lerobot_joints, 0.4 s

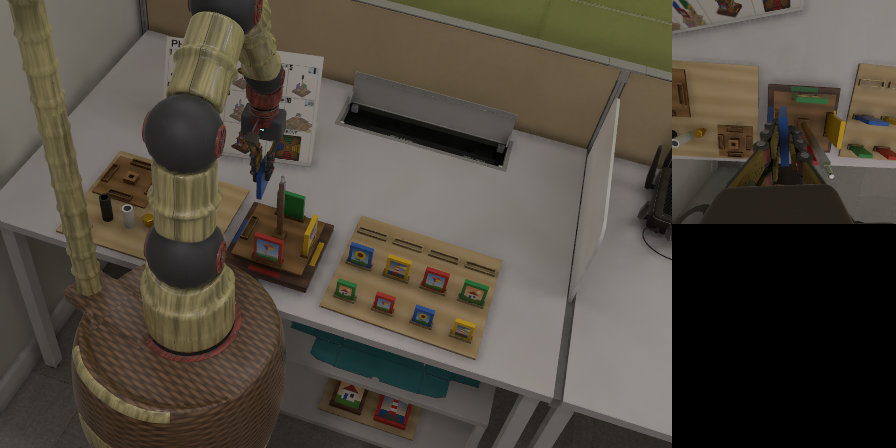R joints -23 7 48 91 -1 34 2, 498 199 213, 1 -1 -100, 38 -92 1, 11. Torso joints 314. Base. Camera -556 -586 1454, 60 33 -73, 56 -82 9
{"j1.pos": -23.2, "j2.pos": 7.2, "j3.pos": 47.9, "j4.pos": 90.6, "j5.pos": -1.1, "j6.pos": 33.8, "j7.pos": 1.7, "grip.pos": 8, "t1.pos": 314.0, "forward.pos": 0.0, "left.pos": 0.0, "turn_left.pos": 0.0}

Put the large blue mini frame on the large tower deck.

{"j1.pos": -25.5, "j2.pos": 9.9, "j3.pos": 52.4, "j4.pos": 91.9, "j5.pos": 0.6, "j6.pos": 25.5, "j7.pos": 7.9, "grip.pos": 0, "t1.pos": 313.9, "forward.pos": 0.0, "left.pos": 0.0, "turn_left.pos": 0.0}
